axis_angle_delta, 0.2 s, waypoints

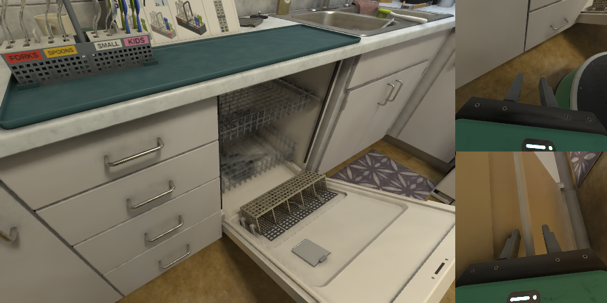R 350 -448 366, 99 -14 0, 0 0 -100, 42. L 129 432 410, 72 -20 -66, -26 -97 1, 31. Base. Head -3 41. Camera 135 -5 1109, 75 -4 -66, -6 -100 0

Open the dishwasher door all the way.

right position: -0.4 -0.3 0.1
left position: 0.0 0.0 0.0
base: 0.0 0.0 0.0
